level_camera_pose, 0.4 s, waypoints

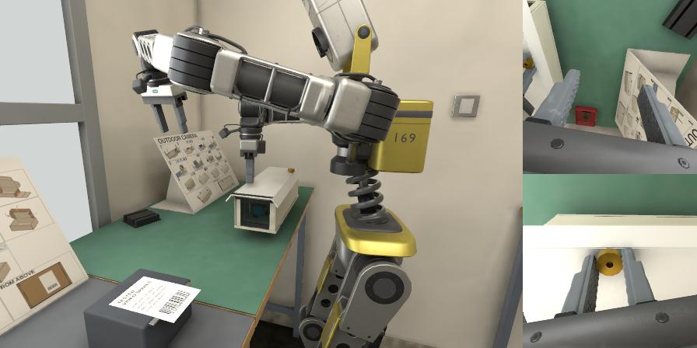R -31 203 809, 0 100 0, 6 0 100, 25. L -239 54 759, 14 95 28, -89 0 45, 60. Base. Camera 368, 0 23 97, 100 -2 0
R492551452500600500506500600025 L440513440514595528411500545060 B500500500

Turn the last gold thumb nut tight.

R492551452500600500585500552016 L440514440
